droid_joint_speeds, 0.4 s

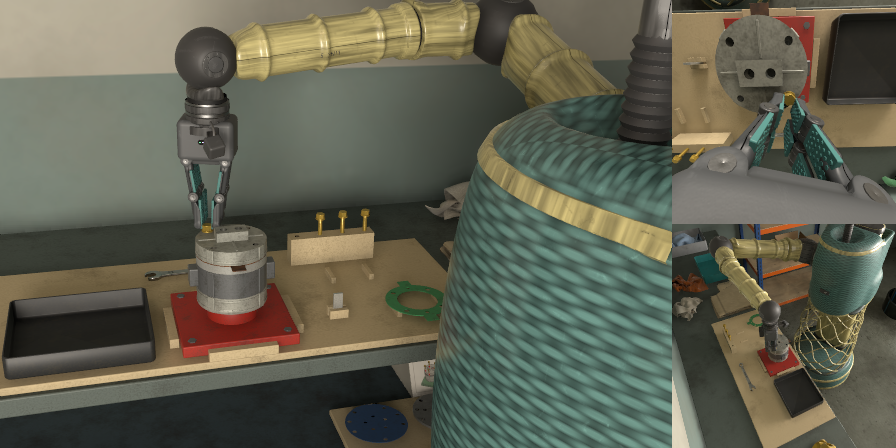R joints 108 30 80 105 105 85 -62, 696 -6 179, 1 0 -100, 71 70 1, 12. Torso joints 551. Base. Camera -247 658 642, 66 -65 -38, -69 -72 3

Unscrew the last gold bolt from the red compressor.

[-0.12, -0.07, 0.15, -0.07, -0.08, 0.11, -1.88, 0.94, 0.003, 0.000, 0.000, 0.000]
